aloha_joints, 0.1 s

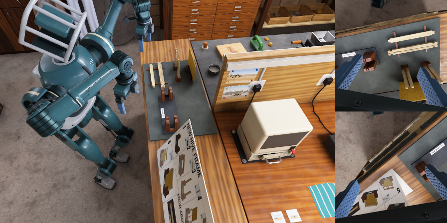R joints 132 26 -99 95 -52 98 -112, 388 -80 334, 0 0 -100, 0 100 0, 110. L joints -1 121 36 117 -46 101 -133, 292 301 334, 0 0 -100, -6 100 0, 92. Torso joints 404. Base. Camera 745 -588 1045, -21 57 -79, 94 35 0
[-0.018, 2.114, 0.633, 2.050, -0.796, 1.770, -2.330, 0.84, 2.309, 0.460, -1.721, 1.655, -0.899, 1.704, -1.952, 1.00, 0.404, 0.000, 0.000, 0.000]

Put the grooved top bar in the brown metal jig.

[-0.001, 2.080, 0.569, 2.086, -0.842, 1.740, -2.198, 0.52, 2.309, 0.460, -1.721, 1.655, -0.899, 1.704, -1.952, 1.00, 0.404, 0.000, 0.000, 0.000]
